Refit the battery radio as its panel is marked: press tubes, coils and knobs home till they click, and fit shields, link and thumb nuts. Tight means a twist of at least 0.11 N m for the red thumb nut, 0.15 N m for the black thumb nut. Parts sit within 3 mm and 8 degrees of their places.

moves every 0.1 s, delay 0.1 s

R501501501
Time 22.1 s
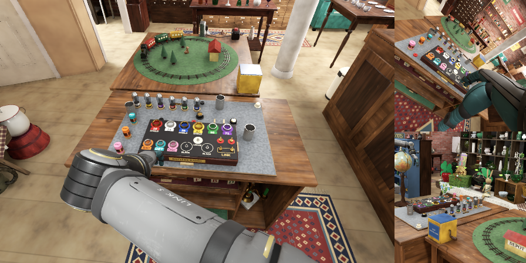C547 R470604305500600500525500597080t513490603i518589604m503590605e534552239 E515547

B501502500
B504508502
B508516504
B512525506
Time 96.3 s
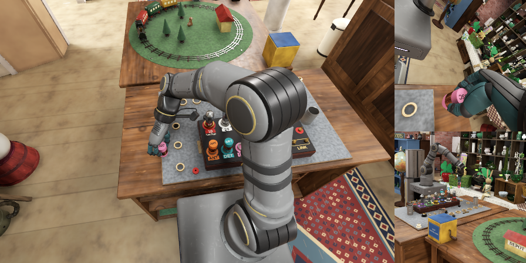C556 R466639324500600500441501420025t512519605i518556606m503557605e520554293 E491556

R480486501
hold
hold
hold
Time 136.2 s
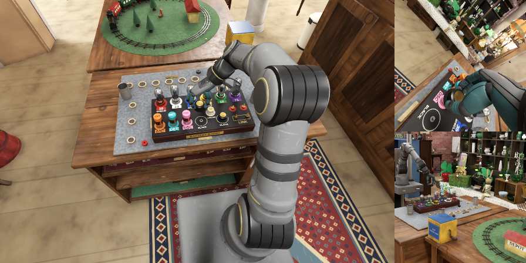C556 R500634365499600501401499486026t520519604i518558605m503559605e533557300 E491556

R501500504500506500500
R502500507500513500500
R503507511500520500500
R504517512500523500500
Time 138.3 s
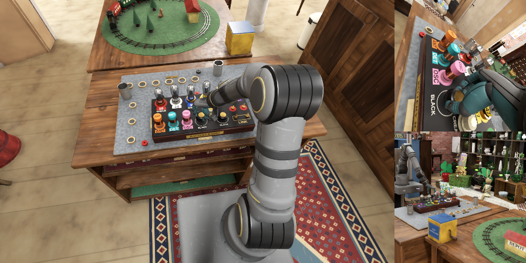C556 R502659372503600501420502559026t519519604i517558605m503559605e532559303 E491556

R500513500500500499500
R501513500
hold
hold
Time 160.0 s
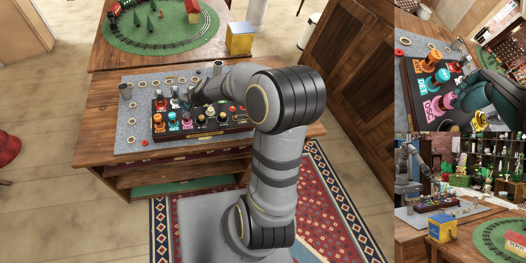C556 R487650372499600501438499579009t513529604i518551605m503550605e528555298 E491556

Ri499498500
R500503502500500500500t500503499i499497499m500498499
Rt501510497i499493498m500496499
Rt502517494i499489496m500494498
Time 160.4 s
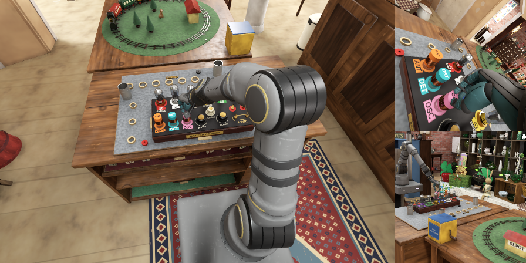C556 R487650371499600501438499578008t513530604i518551605m503550605e529555297 E491556

hold
Ri500494498
R500501501t500490503i500504502m500505502
R500499501
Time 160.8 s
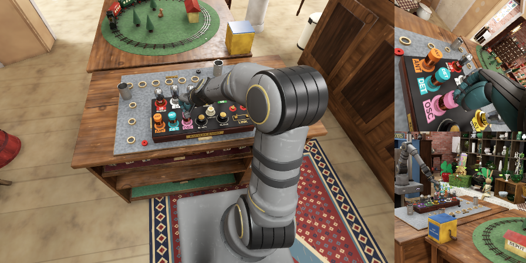C556 R487650371499600501438499579000t513539601i517546603m503545603e529555296 E491556

R505495501t500488503i500507502m500507502
R519489502t500491502
R533487503499500500500t500498500i500501500m500500501
R542497504t500501500i500498500m500498500
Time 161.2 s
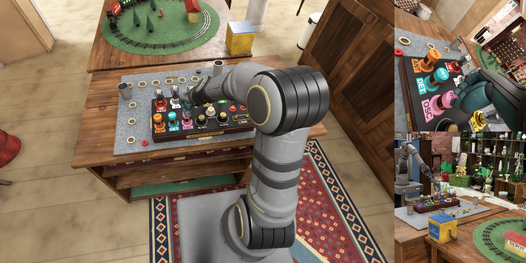C556 R490648371499600501438499579013t513526605i517552605m503552605e530553294 E491556

R540512503
R528528502
R515535501
R506535501
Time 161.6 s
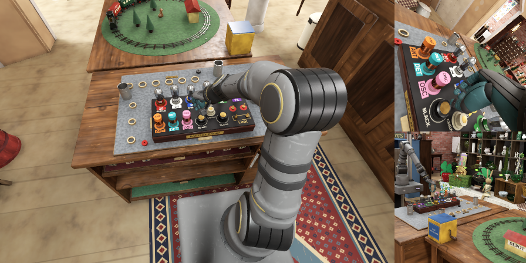C556 R501651372499600500438499579009t513528604i517550605m503550605e536555297 E491556

R502529500500500499500
R501523500
R500518499
R500518499
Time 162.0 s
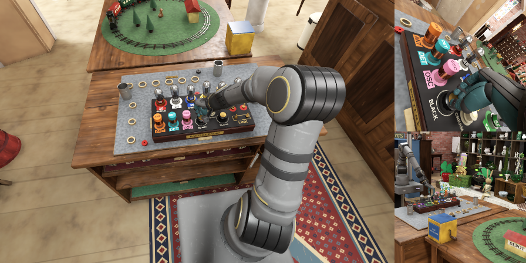C556 R502659373500600501438499579009t513528604i517550605m503550605e539558302 E491556

R501518499499500500500
Rt499501500
R501518500t499500500
Rt500504499i500497499m500499500
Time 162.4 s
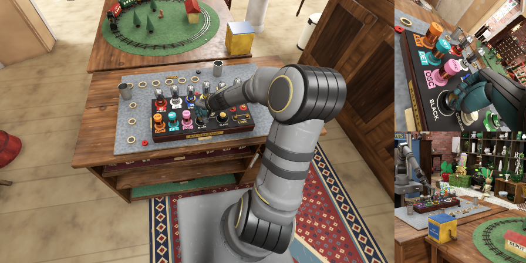C556 R502659373499600501438499579009t513528604i517550605m503550605e539558303 E491556

Rt501510497i500494498m500497499
Rt501516494i500490496m500495498
Rt502521492i499486495m500494498
R501511499t502517493i499487495
R503499497499500500500t501508497i499491498
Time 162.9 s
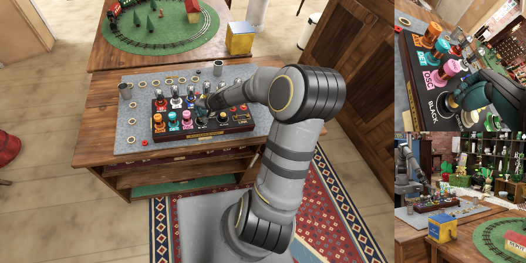C556 R501659373499600501438498579000t513540600i517546603m503544603e540559302 E491556

R512491507t501505498i500493498m500501500
R523485522t500497501i500497500m500503501
R529486533500500499500t500491503i501503501m500505502
R530496534t500490503i500504501m500505502
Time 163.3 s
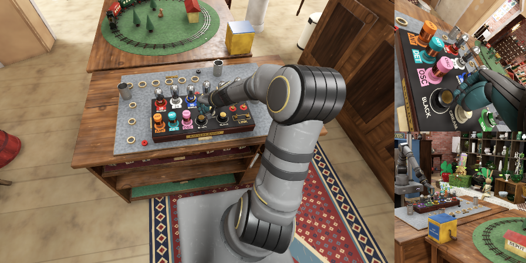C556 R507655378499600501438499579000t513536602i517546604m503547604e538558302 E491556

R522508525499500499500t500492503
R513516514i500502501
R505519505
R502519501
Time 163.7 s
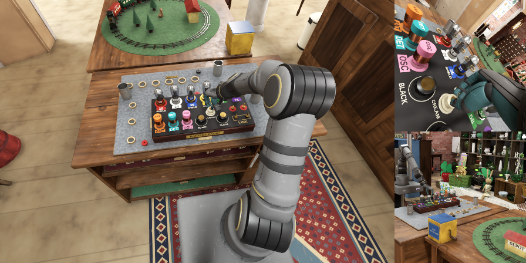C556 R512658384500600500438500579009t512529605i518550605m503550605e540562307 E491556

R501517499
R502518498
R502519498
Rm500501501
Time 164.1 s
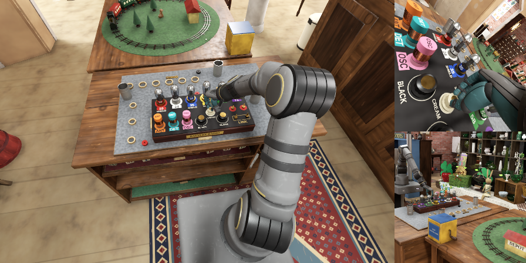C556 R512659385499600501438498579009t512527605i518549605m503550604e541563308 E491556

Ri500502501
Rt501502499
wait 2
R501508499499500499500t501503500i500503502m500502502
R504499498500500500500t501504499i500503501
R516491490499500500500t501502500m500502501
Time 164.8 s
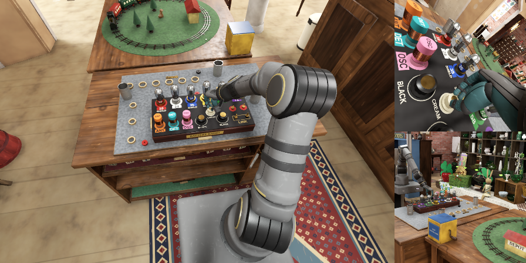C556 R512659385499600502438498579009t512527605i518549605m503549605e541562307 E491556

R530485481t500501500i500501500m500501500
R537488476499500499500
R535498476m500499500e505487482
R523511484499500499500e505496493
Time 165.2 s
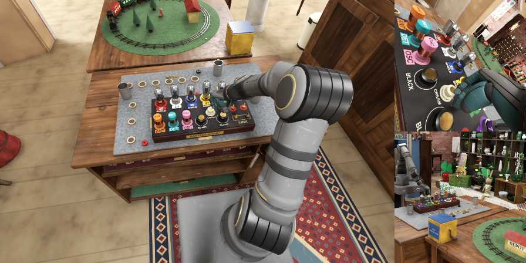C556 R521655379499600501438499579009t513529604i518551605m503551605e544558300 E491556

R512518492
R504520497
R501518499
R501517499
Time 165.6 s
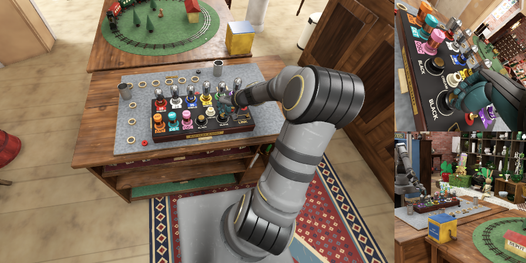C556 R525658376500600501438499579009t513529604i518550605m503550605e546559301 E491556

R501518499
R501518499
Rm500501500
hold
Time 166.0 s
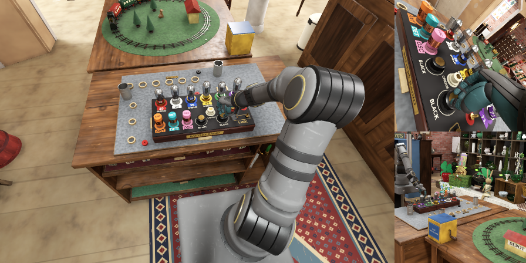C556 R525659376499600501438499579009t513529604i518551605m503550605e546559302 E491556

hold
R501508500t500501500
R501498501500501500500t500503499i500498500
R503481503500503500500t500496501i500504501m500506501
R507464506500507500500t500483501i500516501m500517501
R515452512500510500500t500474501i500524500m500523500
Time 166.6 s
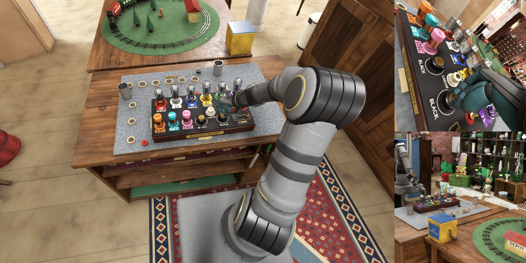C556 R526656376499600501440499580012t513528604i518553606m503554605e544557297 E491556

R523452520500511500500t500477499i500520499m500519499
R533460529500512500500t500486499m500511499
R541469535500512500500
R546480539500512500500
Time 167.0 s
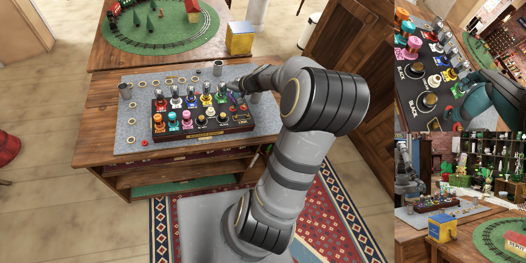C556 R533641382499600501450499587059t513504604i518575605m503575605e541555295 E491556

R548489542500512500500
R549497543500512499500
R550503543500512499500
R549510542500512499500
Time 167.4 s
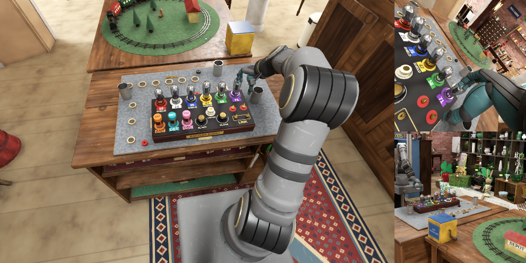C556 R549636396499600500462499593061t513502604i518576605m503576605e545561304 E491556

R547518540500512500500
R542530536500513500500
R535540531500512500500
R525545521500511499500
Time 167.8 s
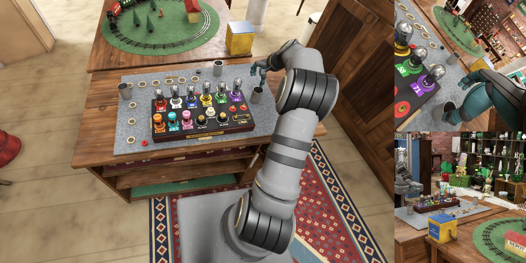C556 R564642409499600499476500597061t513502604i518576605m503576605e549573315 E491556

R514543513501509499500
R506531506
R502517502501503500500
hold
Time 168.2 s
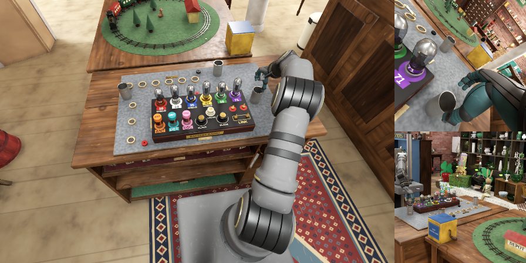C556 R569654413500600500485500599061t513502604i518576605m503576605e551580319 E491556

hold
hold
hold
R500513500
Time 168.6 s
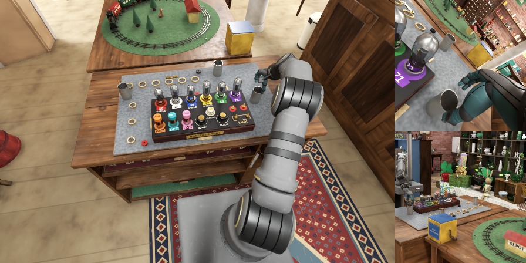C556 R569655413500600500485500599061t513502604i518576605m503576605e551580319 E491556

R499525500t500504500i500496500m500497500
R499531499t500506500i500494500m500495500
R499527500t500506500i500494500m500495500
R500518499t500505500i500494500m500495500
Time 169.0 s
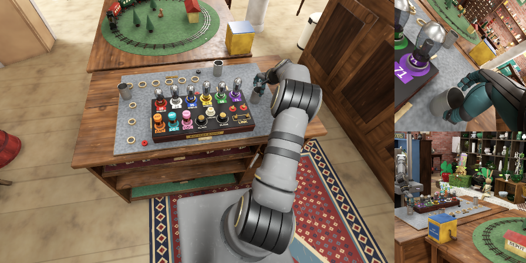C556 R569663413500600500485500599051t513507604i518571605m503572605e552583321 E491556

Rt500505500i500494500m500495500
Rt500505500i500495500m500495500
R500502500t499500500i500500501m500495500
Rt500499500m500495500
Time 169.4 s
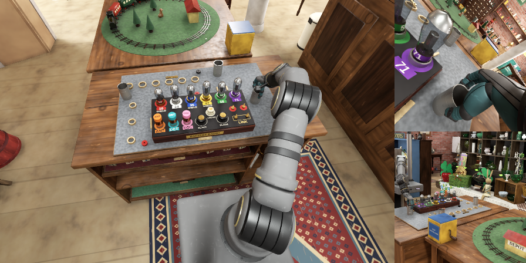C556 R569665413500600500485500599045t513510604i518567605m503567605e553584321 E491556

Rt500503500i500498500m501500500
R500493500t501510500i500494499m500499500
R500478500t501516498i500491498m500498499
R500459500m500496499
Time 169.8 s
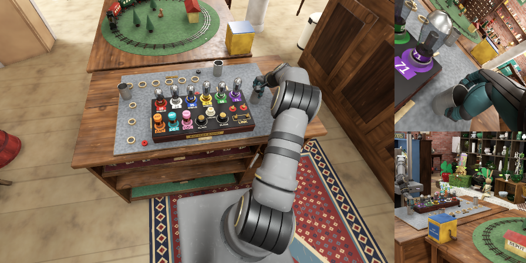C556 R569663413500600500485500599043t513511605i518566605m504567605e552583321 E491556

R500444500t501515498i499490499m500495499
R499436499
R495432499
R487434498
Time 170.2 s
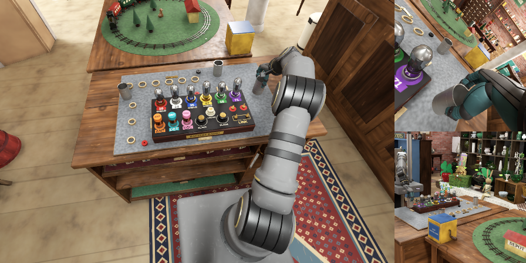C556 R568643413500600500485500599042t513512605i517566606m503566605e549575317 E491556

R475439497
R460449496
R448462494
R438475493
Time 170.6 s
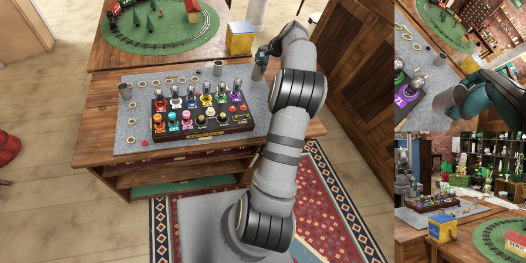C556 R557625412500600500485500599042t513512605i517566606m503566605e542567312 E491556

R433486492
R431495492
R430502491
R431506491
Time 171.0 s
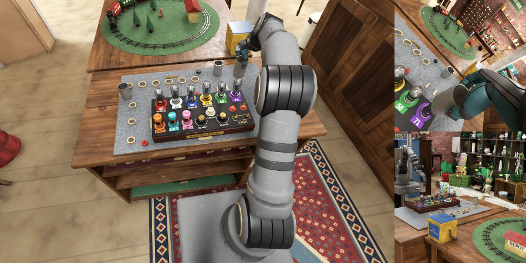C556 R535621409500600500485500599042t513512605i517566606m503566605e533562307 E491556

R431507491499500500500e468495491
R435507492
R442506494
R458505495
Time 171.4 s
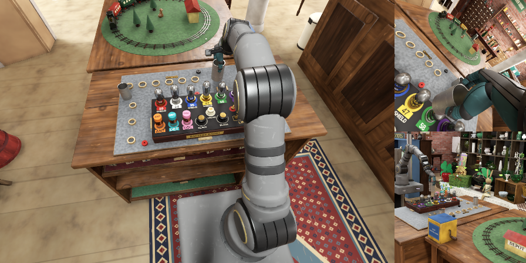C556 R514623407500600499485501599042t513512605i517566606m503566605e523561305 E491556

R476504497
hold
R498501500
Rt500514498i500490498m500495499
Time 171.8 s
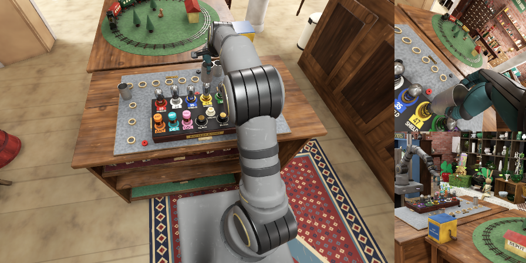C556 R508624406500600499485501599042t513512605i517566606m503566605e520561304 E491556

hold
R501502500t500517497i500488498m500494499
R501505500501500499500t501527494i500482497m500491498
R501510499501500498500t502530492i500480495m501489497
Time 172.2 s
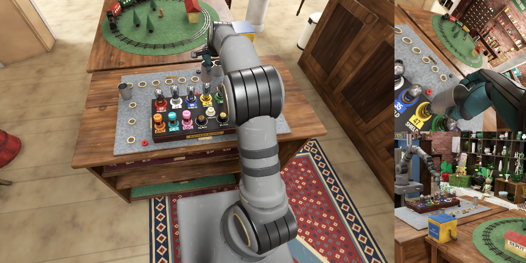C556 R508624406500600499485501599041t512512604i518566605m503566605e520561304 E491556

R500517499501500498500t503531491i499479495m501489497
R501526499
R501538500
R501548500
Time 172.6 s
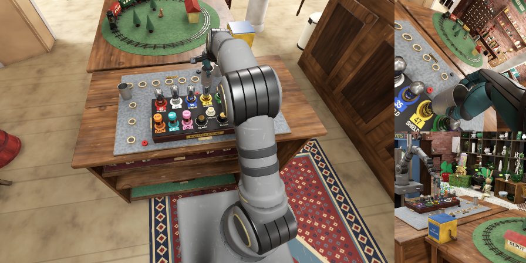C556 R508631406502600500485500599041t512512604i518565605m504566605e519562306 E491556

R501552500
R500551500
R501542500
R501531500
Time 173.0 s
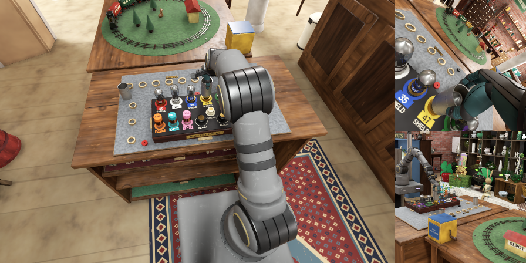C556 R508647406502600500485500599041t512512604i518565605m504566605e519567310 E491556

R501522500
R501517500
R500515500
R500514500
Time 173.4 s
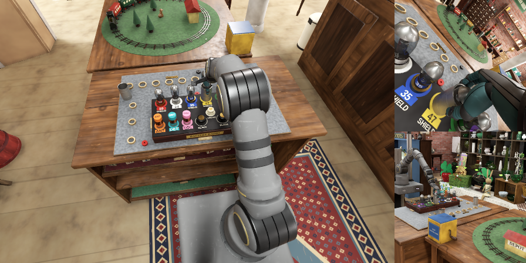C556 R508653406502600501485500599041t512512604i518565605m504565605e519569313 E491556

hold
hold
Rt505531491
R500509499
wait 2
R500505499t502517497i500490498m500495499
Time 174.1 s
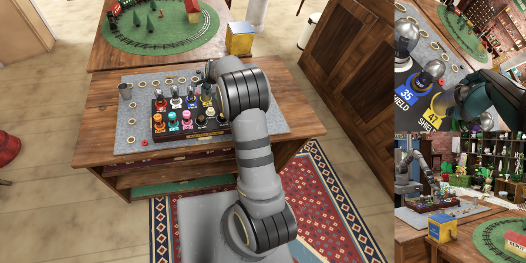C556 R508653406502600501485499599041t512512604i518565605m504565604e519569313 E491556

R500502499t500500501i500499500m500499500
R500501499t500499500i500501500m500501500
Rt500499500i500501500m500501500
R500500499t500499499i500502500m500502500
R501497500t500498500i500502500m500502500
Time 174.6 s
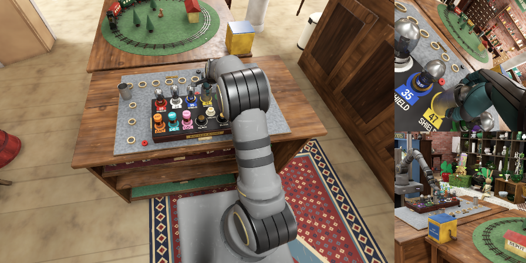C556 R508653406502600500485500599045t511509604i518568605m503567605e519568312 E491556

R501485500t501492500i500508500m500509500
R502470501i500509500m500511500
R504457502t501495500i500506500m500507500
R509452504m500501500
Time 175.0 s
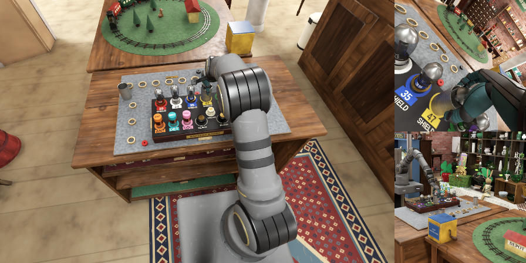C556 R508647406502600500485500599061t512503604i518576605m503577605e519566310 E491556

R519457508
R530468513
R536486516
R536502516t500501500
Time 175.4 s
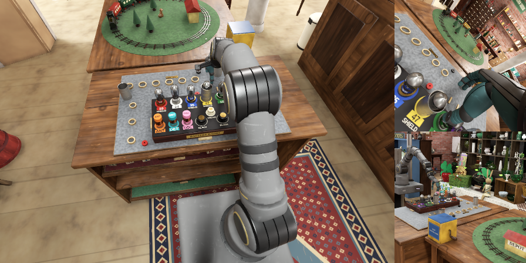C556 R514634409502600500485500599062t512502604i518576605m503576605e523564309 E491556

R526508511
R514507506
hold
hold
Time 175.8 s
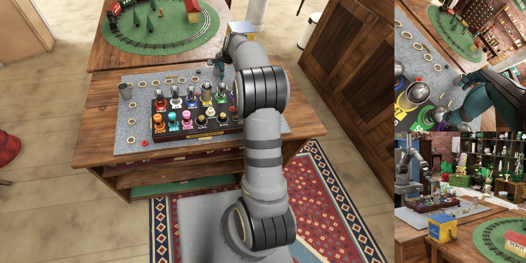C556 R522635412502600500485500599061t512502604i518576605m503576605e526566312 E491556

hold
B503502500
B512508500
B524516500
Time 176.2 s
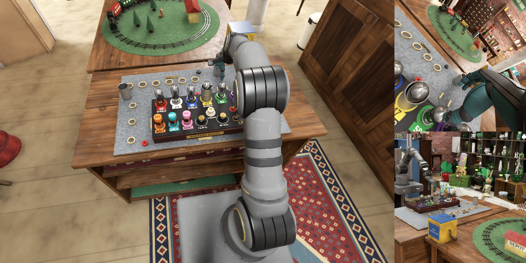C556 R522635412502600501485500599061t512503604i518576605m503576605e526566313 E491556

B536523500
B545529500
B551532499
B552533499
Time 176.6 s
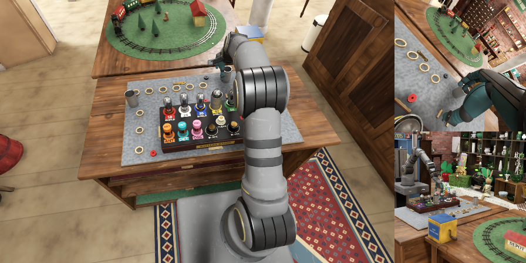C556 R522635412502600500485500599061t512503604i518576605m503576605e526566312 E491556

B549531500
B542527500
B532521500
B520513499
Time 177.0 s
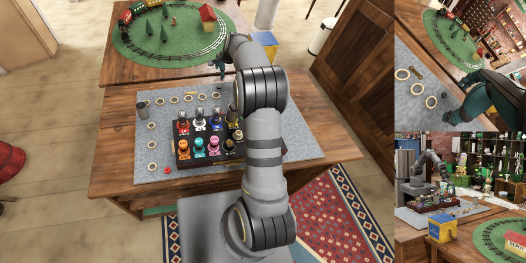C557 R522635412502600500485500599061t512503604i518576605m503576605e527566311 E491556

hold
hold
hold
hold
